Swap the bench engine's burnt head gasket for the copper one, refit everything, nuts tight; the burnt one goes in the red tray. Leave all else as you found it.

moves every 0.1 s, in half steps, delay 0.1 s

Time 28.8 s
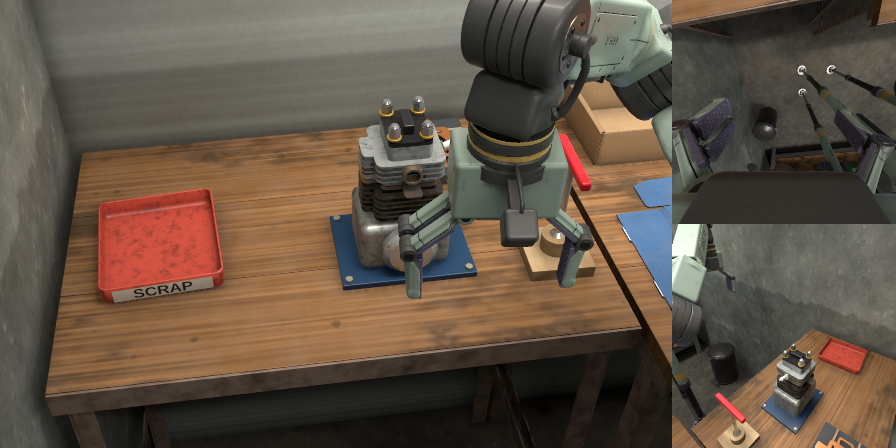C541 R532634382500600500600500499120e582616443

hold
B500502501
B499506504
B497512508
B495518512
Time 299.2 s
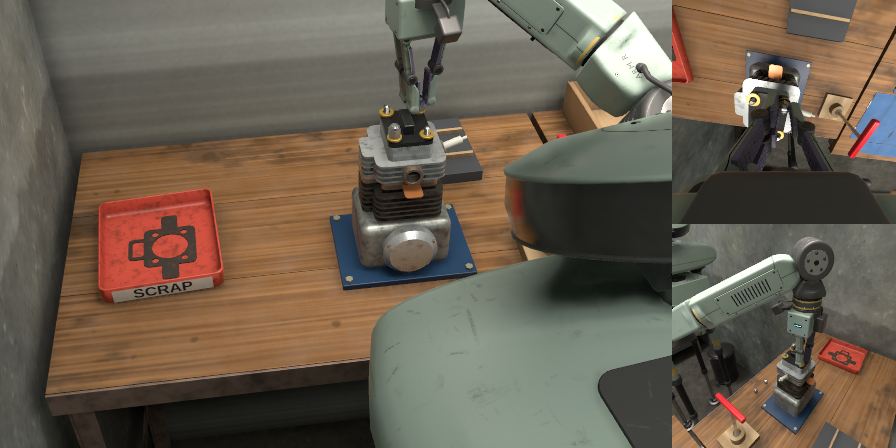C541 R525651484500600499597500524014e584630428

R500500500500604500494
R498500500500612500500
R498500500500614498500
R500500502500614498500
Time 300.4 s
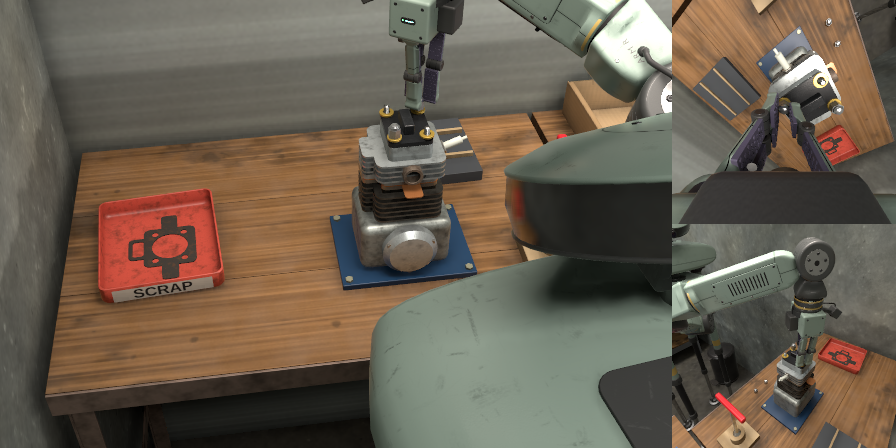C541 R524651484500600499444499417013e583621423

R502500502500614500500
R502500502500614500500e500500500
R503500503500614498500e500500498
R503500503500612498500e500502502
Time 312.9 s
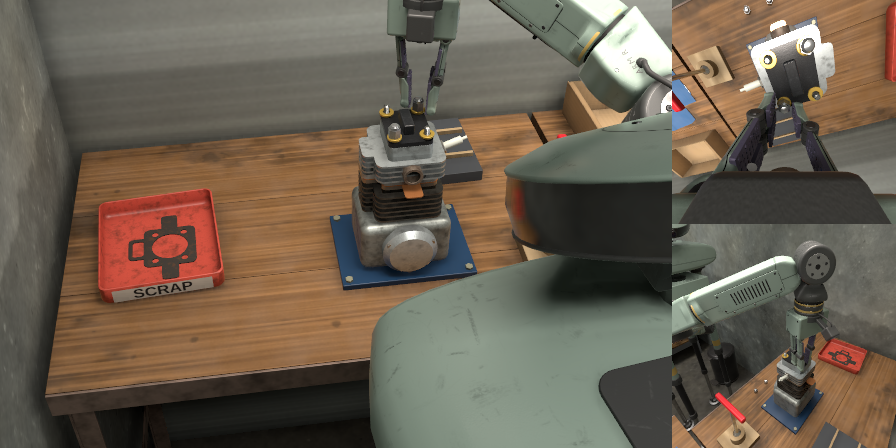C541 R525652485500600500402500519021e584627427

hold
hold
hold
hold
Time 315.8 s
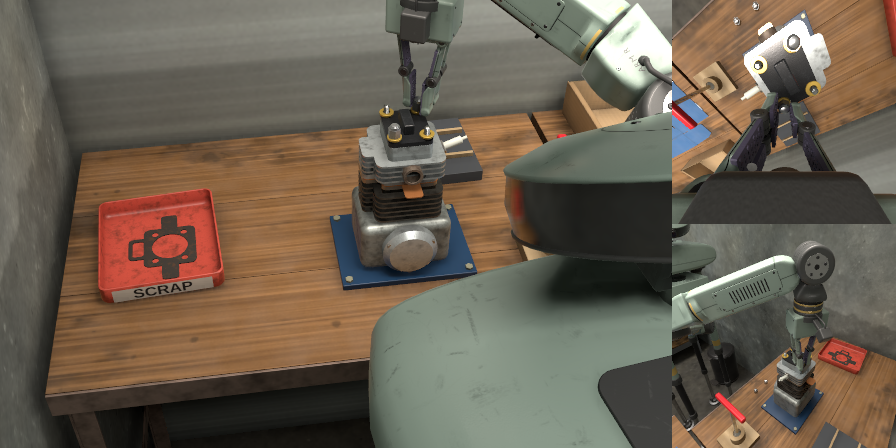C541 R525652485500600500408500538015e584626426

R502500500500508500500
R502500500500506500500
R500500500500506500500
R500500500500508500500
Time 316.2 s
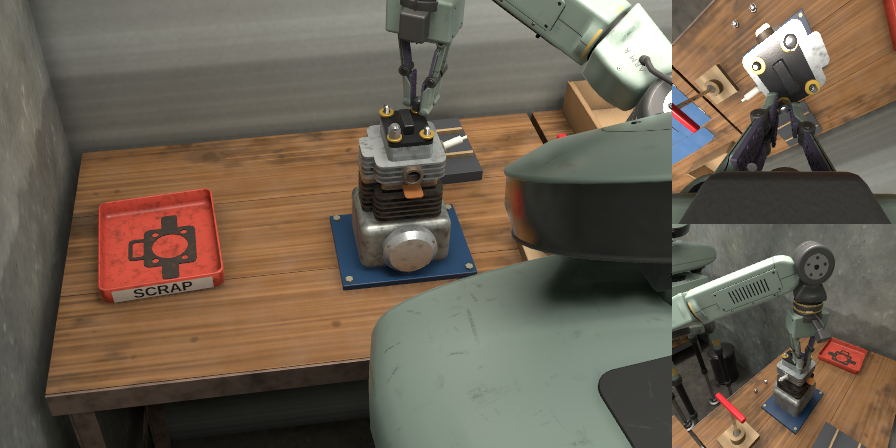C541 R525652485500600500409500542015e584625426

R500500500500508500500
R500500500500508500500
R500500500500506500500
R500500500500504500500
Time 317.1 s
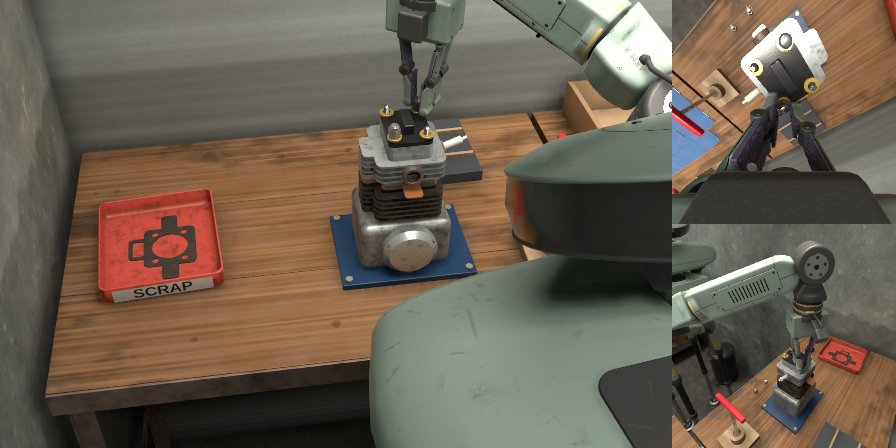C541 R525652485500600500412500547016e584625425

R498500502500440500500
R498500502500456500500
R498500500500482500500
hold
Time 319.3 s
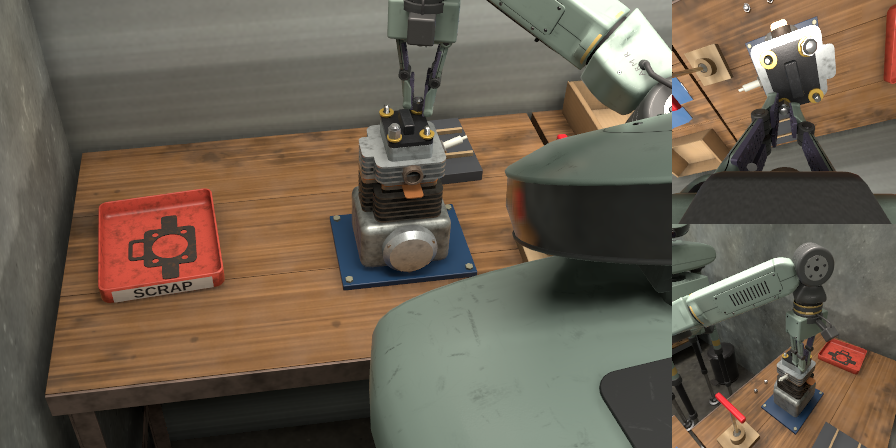C541 R525653485499600501401499517014e585627427

R502520500498512500500
R502520500498512500500
R502520500498512500500
R502520502498514500500
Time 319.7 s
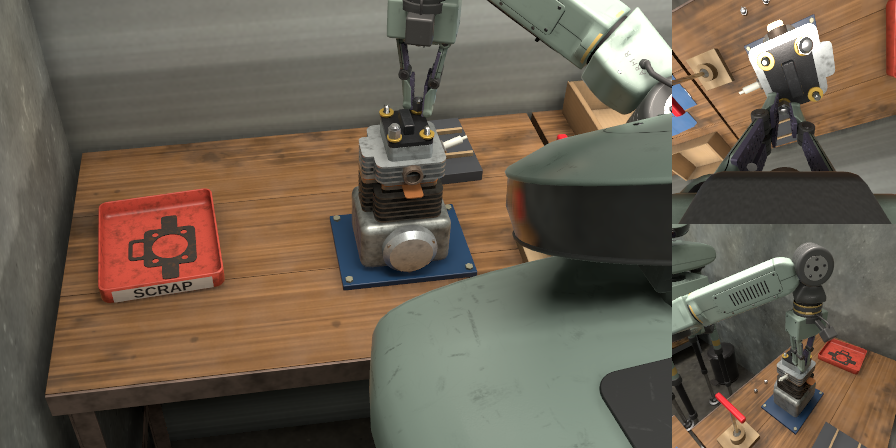C541 R525653485499600500403499523014e585627427

R502520502498514500500
R502520502498514498500
R502520502498514498500
R502520502498514500500
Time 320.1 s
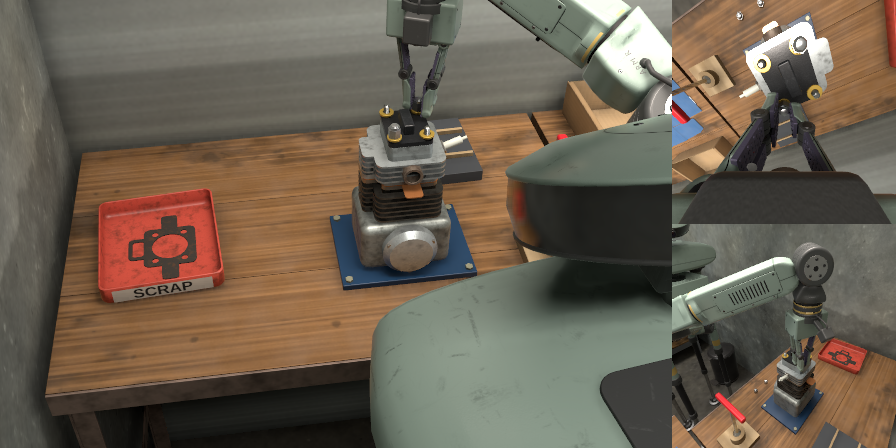C541 R525653485500600500405500531014e585626426

R502520502498514500500
R502520502500514500500
R502520502500512500500
R502520502498514500500
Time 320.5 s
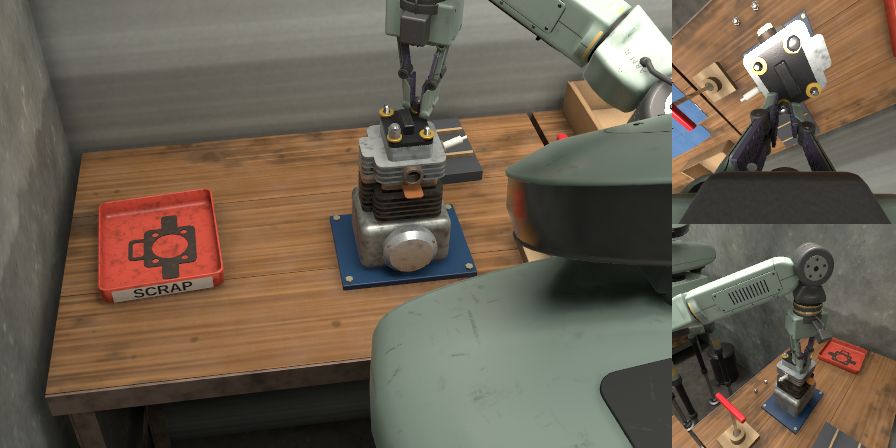C541 R525653485500600500408499539015e585626426

R502520502498514500500
R502518502498512498500
R502518502498508498500
hold
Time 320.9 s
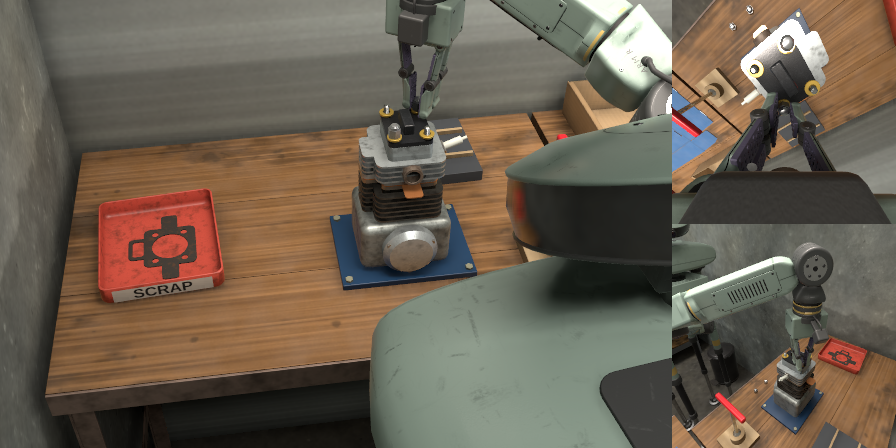C541 R525653485500600500411500546015e585625425

hold
R502514502
R502508502500502500500
R502504502
R502500502
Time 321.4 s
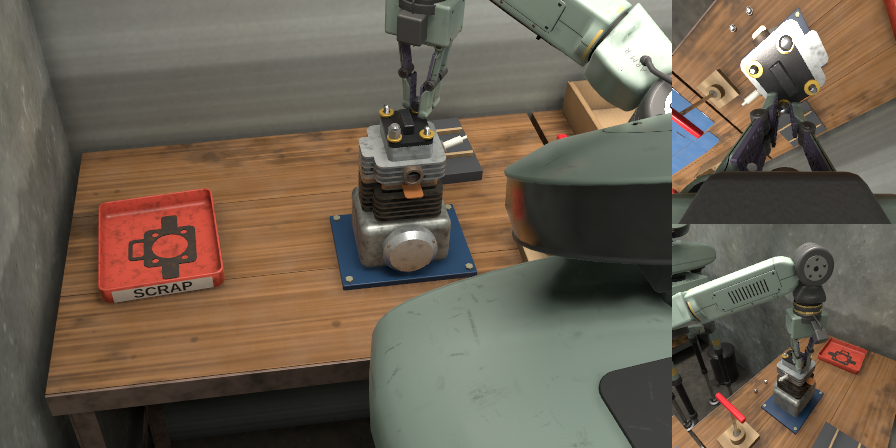C541 R525653485500600500412500547015e585625425

hold
hold
R502500502500502500510
R502500502500502500506
R502500502
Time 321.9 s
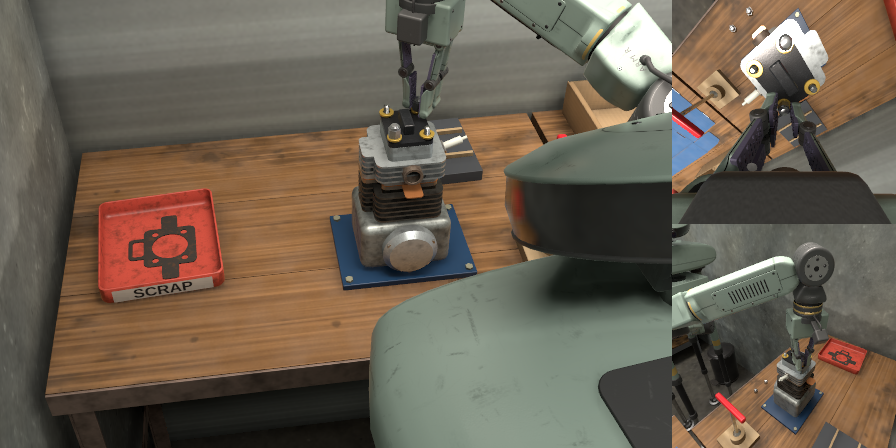C541 R525653485500600499412500548018e585625425

hold
R500488500
R500470500
R502462490500488500515
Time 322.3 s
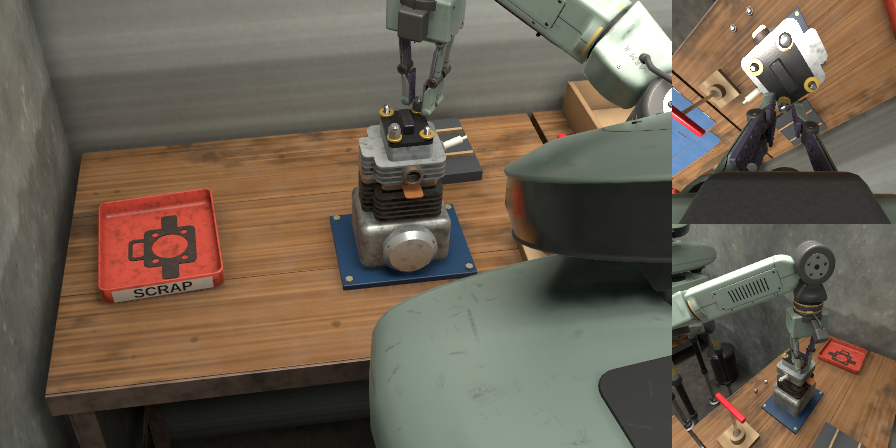C541 R525651485500600500412500548021e584625425

R508470473500466500500
R520482447500452498500
R528492418500452500500e563512467
R533502399500450500500e574522463
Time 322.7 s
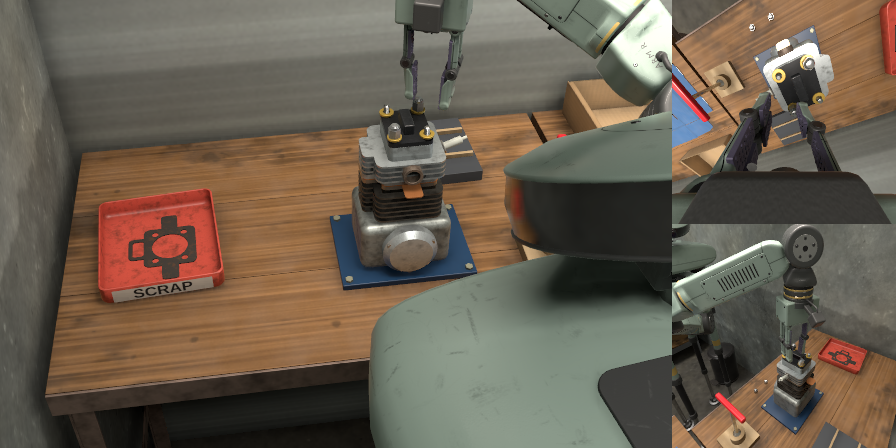C541 R528645477500600500403500524036e587623423

R536512395500440500500e574532463
R534532401498426500500e572536463
R529558416496420499500e566534459
R520582439496420499500e558530460
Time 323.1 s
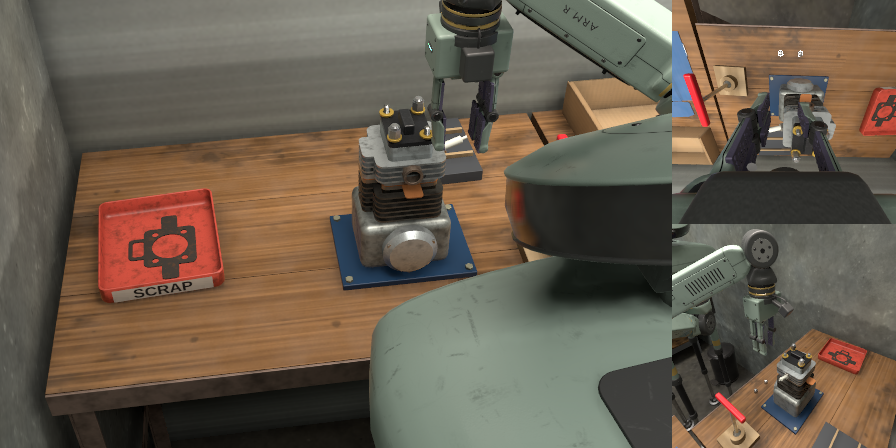C541 R535650456500600501403500477036e603629414

R513600460498426500500e546532467
R508610475498430502500e539544480
R505610485498434502500e532544487
R505614485498432500500e529548490
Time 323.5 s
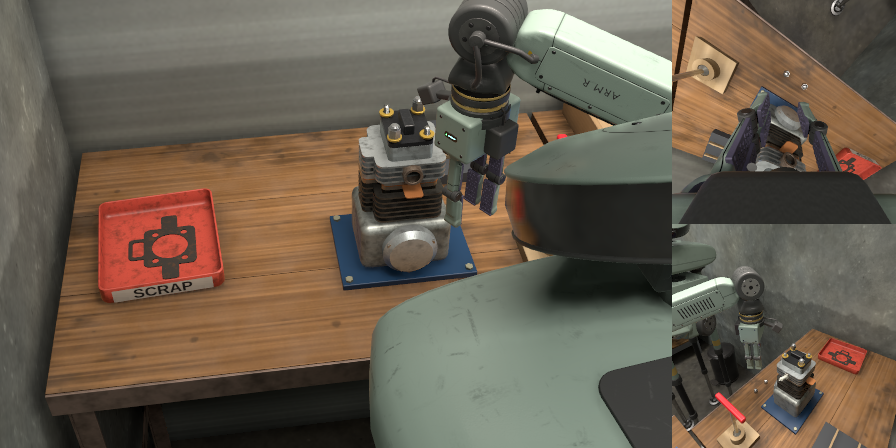C541 R538671448500600500428500430036e613636407

R505610485500434500500e524554495
R503594488500446502500e519534490
R502576492500464500500e513514489
R501546496500482500500
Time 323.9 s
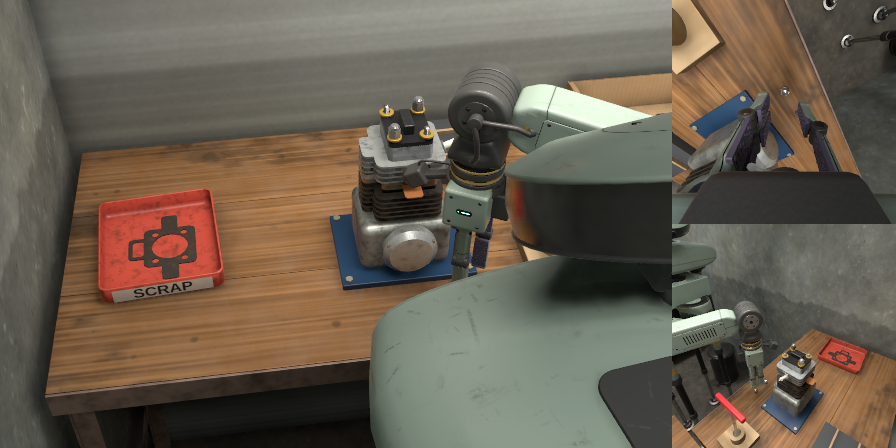C541 R539693446500600500464500407036e618645405

R500518498
hold
hold
R500500500
R500510500500500500492
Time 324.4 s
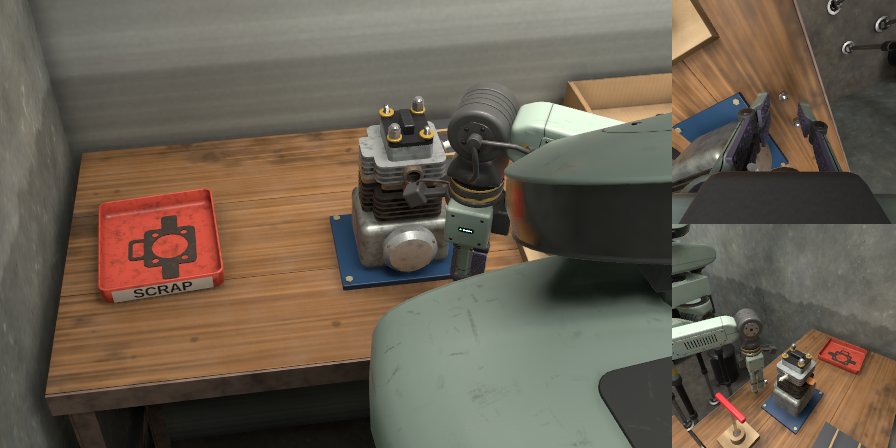C541 R539697445500600500469500405036e619647405

R500524500
R500534500
R500536500
R500532500
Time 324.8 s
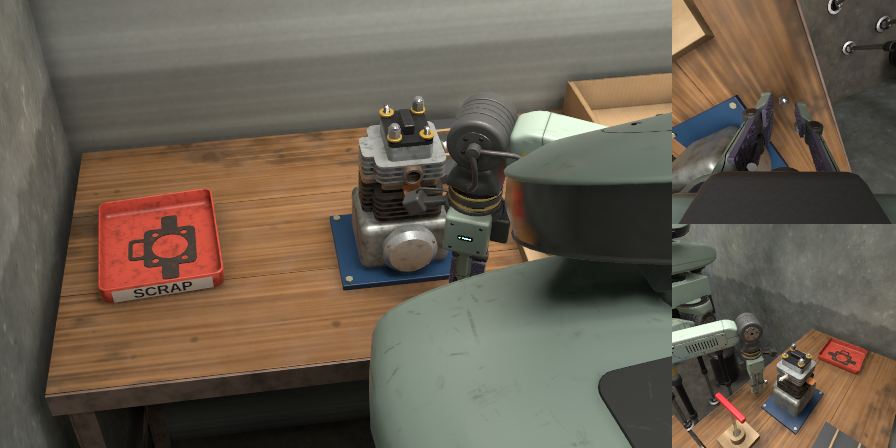C541 R539701445500600500469500405028e620649405

R500524498
R500516500
hold
hold
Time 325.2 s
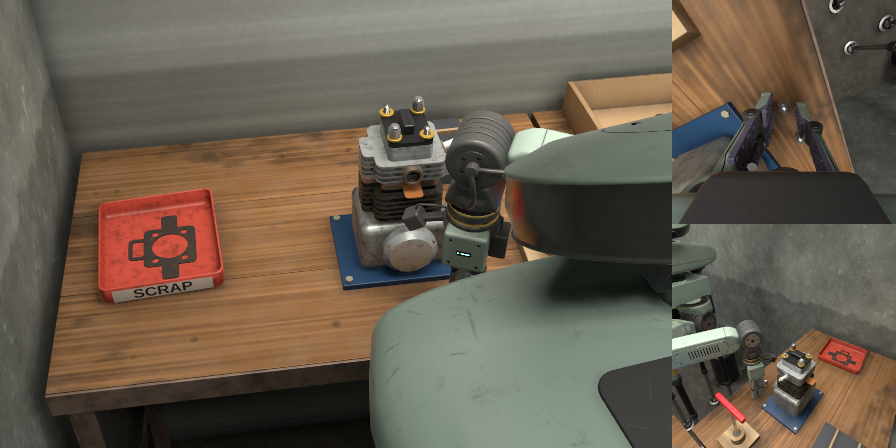C541 R539707445500600500469500405028e620651405

R500500500500500500479
hold
hold
hold
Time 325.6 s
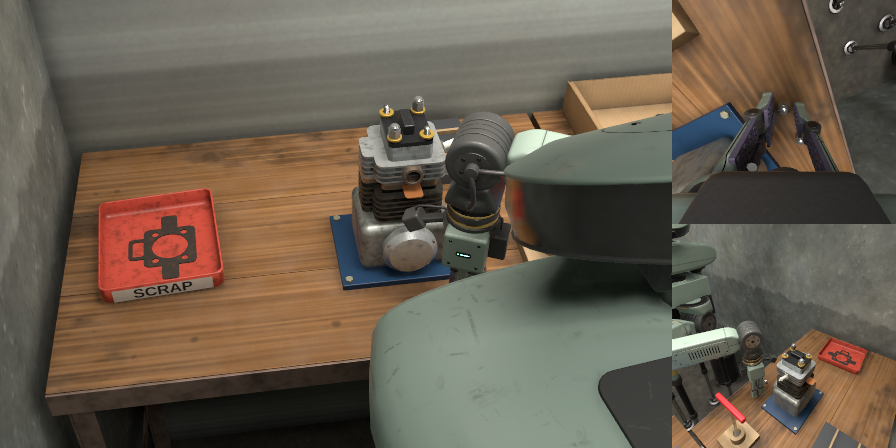C541 R539707445500600500469500405022e620651405

hold
hold
hold
hold
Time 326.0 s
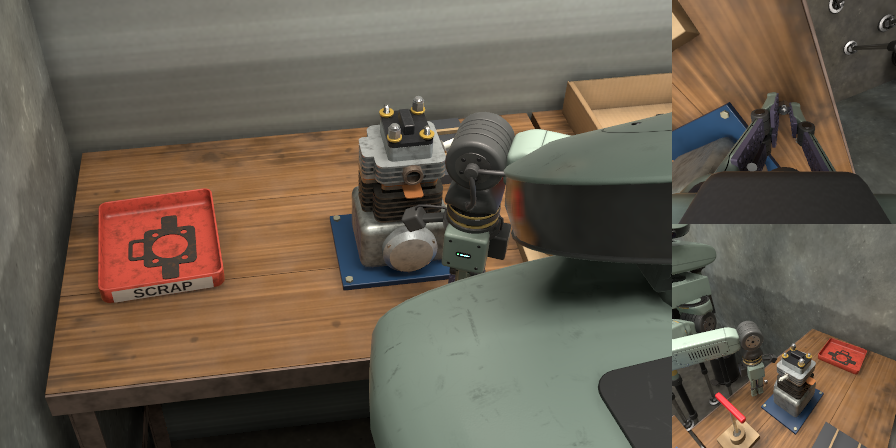C541 R539707445500600500469500405013e620651405

R500480500
R500456502500496500500
R496432507500478500500
R493416515500460500500
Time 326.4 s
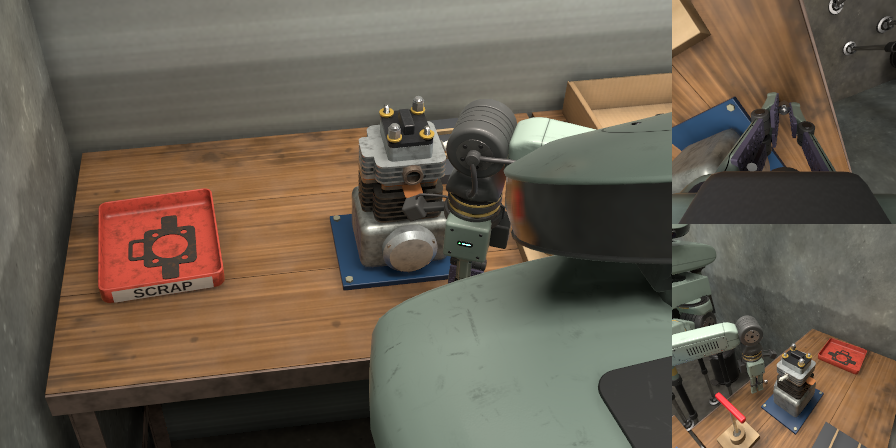C541 R539701445500600500472500404013e620649405

R490404518500448500500
R489398520500444500500e472456516
R489392522500440498500e467438511
R489392522500440498500e464448516
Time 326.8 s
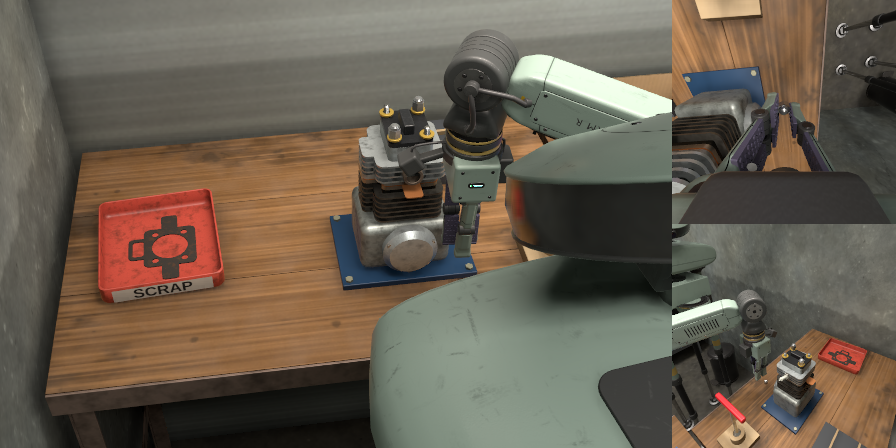C541 R537680449500600500509500400013e616643408

R487390524500442500500
R486392526500446500500
R484396533500442500500
R478408542500438498500e442460532
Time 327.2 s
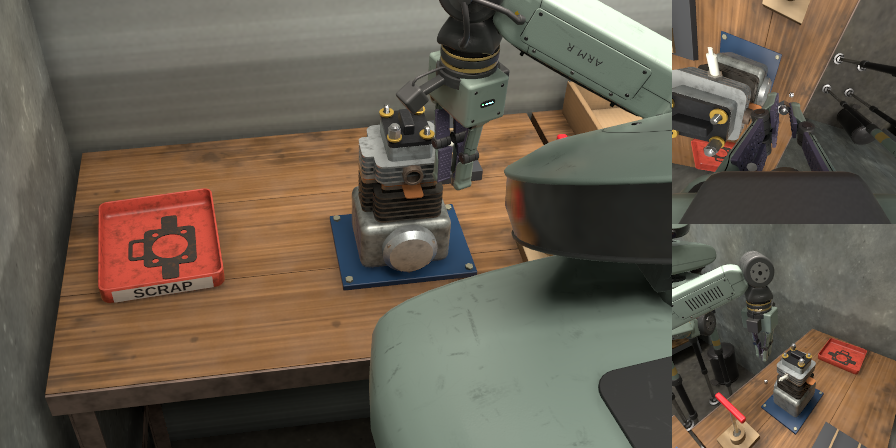C541 R534656455499600500550500413013e607634413

R468438562500434498500e436456529
R463470574502436498500e435468533
R470502559502456500500e457494527
R484520535502476500500
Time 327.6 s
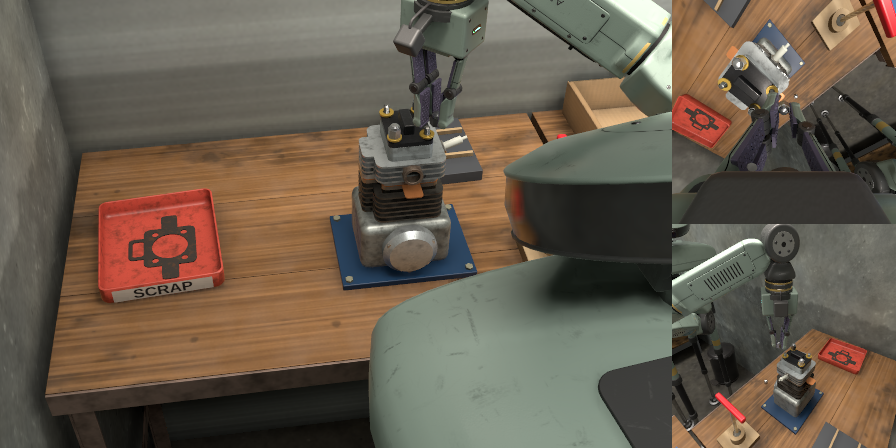C541 R528645467500600499583500444013e594626420

R495518515
R499508504
hold
hold
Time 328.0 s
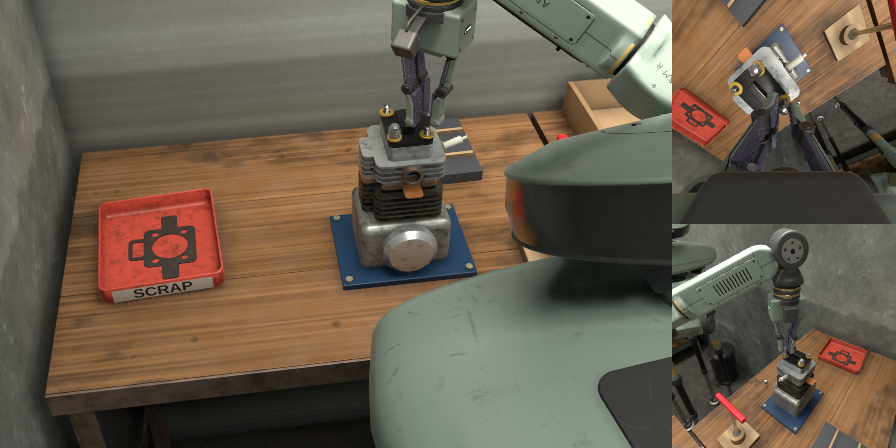C541 R526648470500600500586500449013e592627422

R502506500500486500500
R502510500500472500500
R500512500500464500500
R500510500500462500500
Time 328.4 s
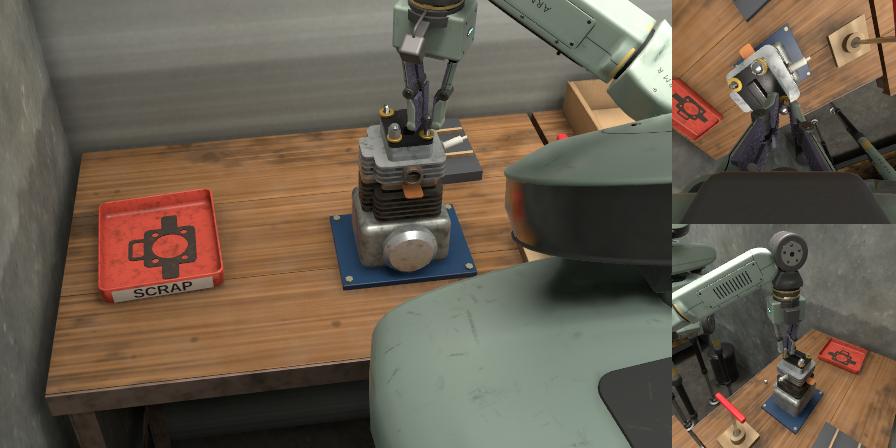C541 R526649470500600500592500461013e592629423

R500508500500460500500e502506502
R500506500500462500500e502500500
R500502500500478500500
hold
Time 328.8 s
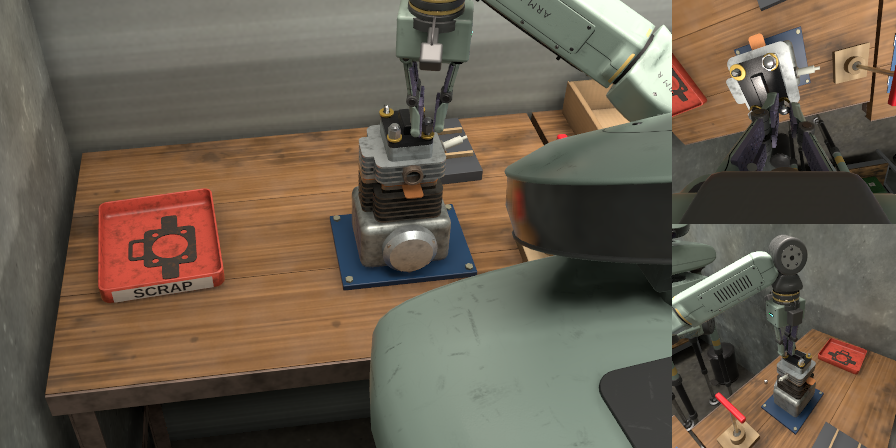C541 R527651470500600500599500487014e593631424

hold
R498502500500512500500
R498502500500532500500
R498502500500566500500
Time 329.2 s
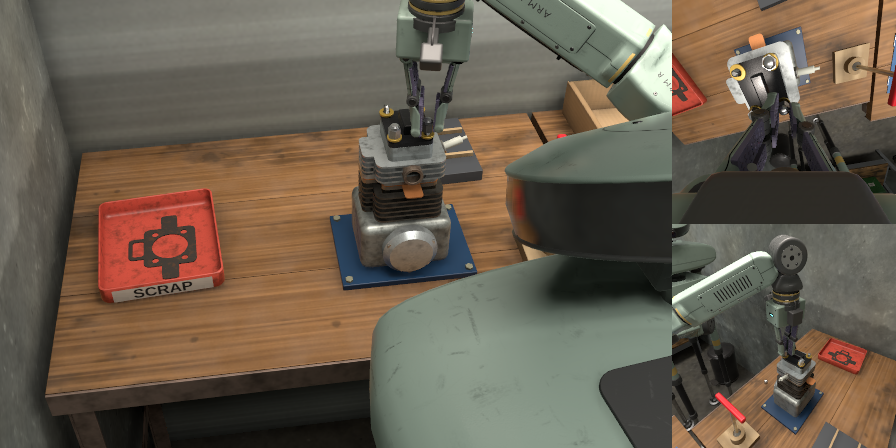C541 R527651470500600500598500483013e593631424

R498502500498596500500
R498502502498608500500
R498502502500612500500
R498502502500612500500e498472479
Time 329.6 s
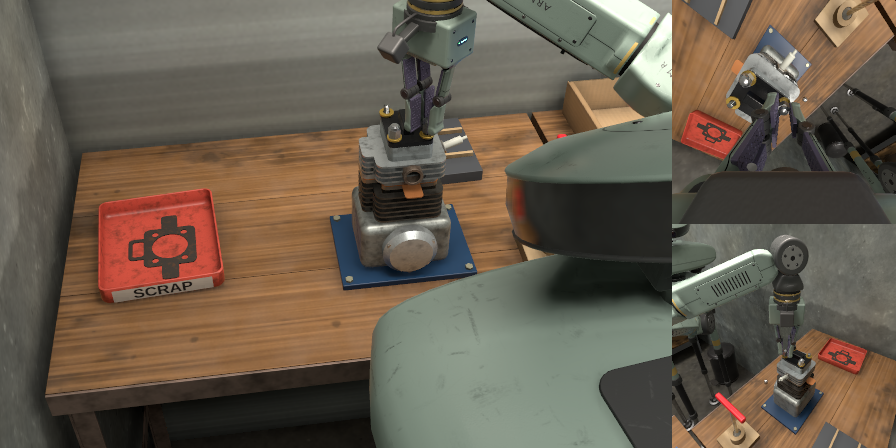C541 R526651470500600500565500424013e593625420

R498502502500612500500e499482487
R500502502500610500500e500500498
R500502502500610500500e500500500
R500502502500610500500e500502500
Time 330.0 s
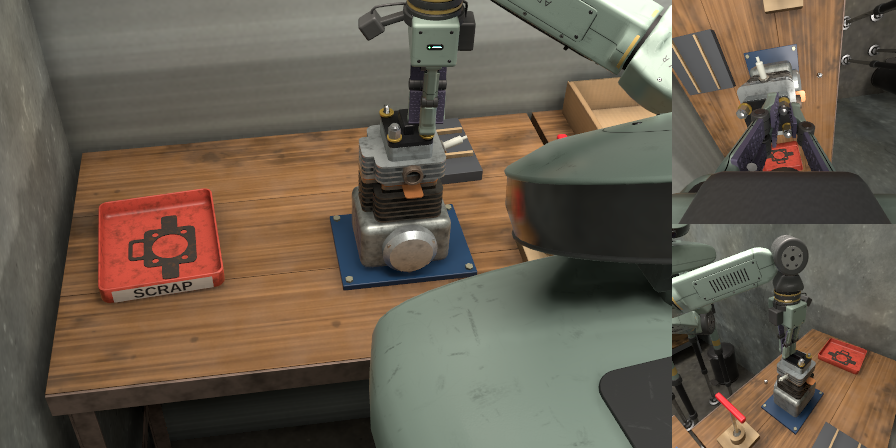C541 R526651470500600500489500401013e592621418

R500502502500614500500e502504502
R502502502500612500500e500500500
R502502502500610500500e502502502
R502502502500612500500e500500500
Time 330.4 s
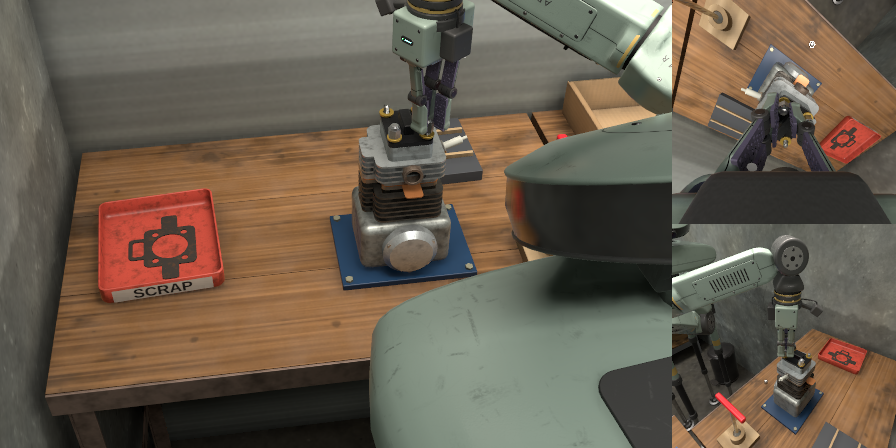C541 R526651471500600500419500441013e592621417

R502502502500612500500e500500500
R502502500500610498500e502504500
R502502500500614500500e502500498
R502502500500612500500e502502500
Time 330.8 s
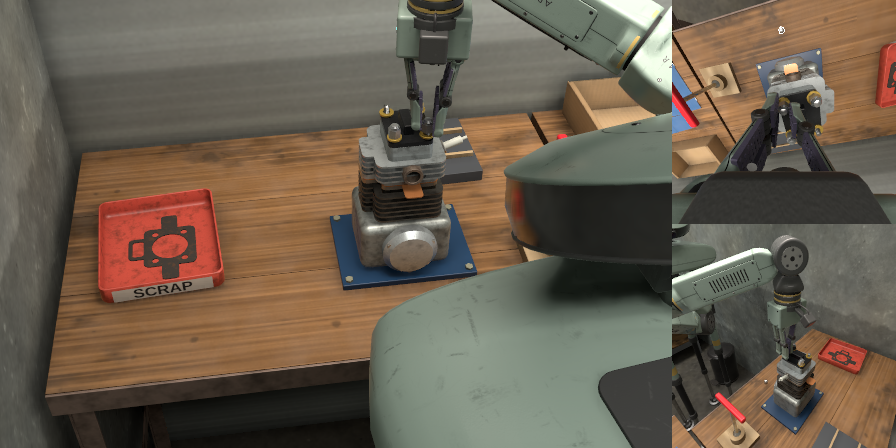C541 R527651471500600500402500519013e592622418

R502502500500612500500e502500498
R502502498500610500500e502500498
R502502498500614500500e502502500
R502502498500614500500e500498498
